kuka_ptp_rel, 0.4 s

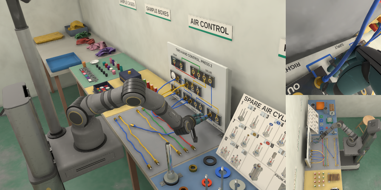R joints 45 62 26 95 -83 -45 -81, 622 -75 87, 99 -3 -10, 0 94 -34, 22, tips 13 22 104, 18 57 105, 4 57 105. Torso joints 581. Base. Camera -79 -1028 881, 33 81 -48, 89 -44 -12

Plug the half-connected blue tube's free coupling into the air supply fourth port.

PTP_REL {A1 0.30, A2 -0.22, A3 -0.05, A4 0.78, A5 0.28, A6 -0.23, A7 -0.62}
GRIP(22.4)
SET_index({index_x -0.1, index_y -1.4, index_z 0.2})
